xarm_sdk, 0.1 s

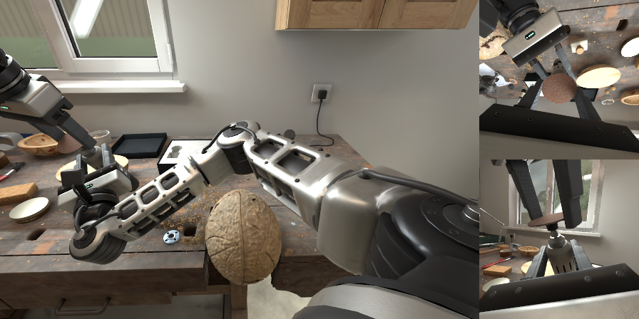R 601 -125 216, 91 -30 29, -38 -88 29, 44. L 583 -102 270, 23 -39 -89, 89 46 3, 61. Camera 102 -65 443, 58 -62 -52, -73 -69 0
right.set_servo_cartesian([600.9, -124.8, 216.5, 44.4, -65.9, 114.6])
right.set_gripper_position(340)
left.set_servo_cartesian([582.7, -102.2, 269.9, 177.9, 26.9, 116.4])
left.set_gripper_position(471)

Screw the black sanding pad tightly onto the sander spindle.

right.set_servo_cartesian([600.3, -124.5, 217.8, 45.2, -65.4, 114.6])
right.set_gripper_position(266)
left.set_servo_cartesian([582.7, -102.4, 268.7, 176.4, 26.7, 113.3])
left.set_gripper_position(453)
